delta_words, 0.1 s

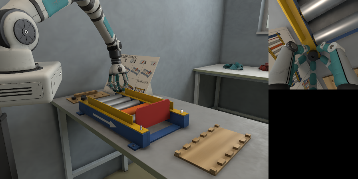R -91 293 1124, 10 99 -12, -76 16 64, 39, tips 0 -28 146, 26 -9 146, 16 23 147, -16 22 146, -26 -9 147. Base. Camera 378, 0 26 97, 100 2 0

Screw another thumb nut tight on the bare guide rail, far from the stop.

R up 1 tipnear 3 ccw 26 tipleft 3 open 1t500500500i500499500m500500500r500501500l500500499 B500500500
